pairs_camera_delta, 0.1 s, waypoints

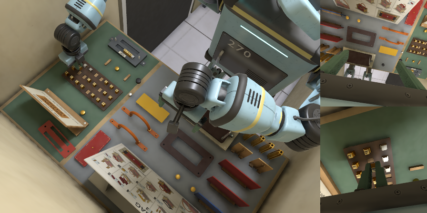R -358 -181 1174, -9 37 92, 64 -69 34, 10. L 53 26 766, -9 36 93, -78 -60 16, 110. Base. Camera 1115, 9 -36 -93

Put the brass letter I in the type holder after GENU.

R: position x=+34 y=-27 z=+1 rotation rx=+0.1 ry=+0.1 rz=+0.0 grip=-10 | L: position x=+0 y=-1 z=+0 | base forward=-1 left=+0 turn_left=+0.0
